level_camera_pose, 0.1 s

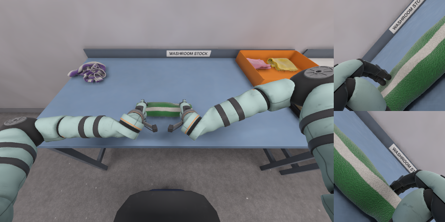R 76 451 331, 0 94 34, -1 -34 94, 78, tips 13 -7 104, 18 82 105, 4 83 105. L -108 449 330, 0 94 35, 1 35 -94, 75, tips 13 5 104, 18 -83 106, 3 -83 105. Base. Head 0 40. Camera 1280, 0 80 60, 100 0 0
R519613333500594534499466594078t500500500i500500500m500500500 L473612332500594535501535406075t500500500i500500500m500500500 B500500500 E500500

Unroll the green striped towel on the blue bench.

R519612331500595532499468595075t500502501m500499500 L473612331500595532500532405074t500499500m500499500
